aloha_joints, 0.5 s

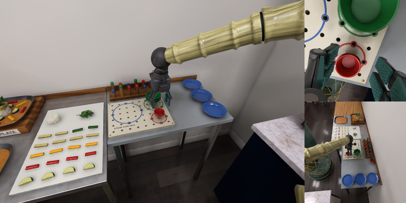R joints 129 29 49 108 -61 -65 50, 694 -85 87, 0 -1 -100, 17 -98 1, 67. Torso joints 565. Base. Head -4 39. Camera 135 -6 546, 78 -5 -63, -7 -100 0
[2.250, 0.508, 0.863, 1.893, -1.070, -1.129, 0.879, 0.60, 0.565, 0.000, 0.000, 0.000, -0.070, 0.681]

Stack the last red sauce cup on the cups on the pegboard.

[2.158, 0.457, 0.891, 1.584, -1.023, -1.229, 0.671, 0.63, 0.565, 0.000, 0.000, 0.000, -0.071, 0.681]
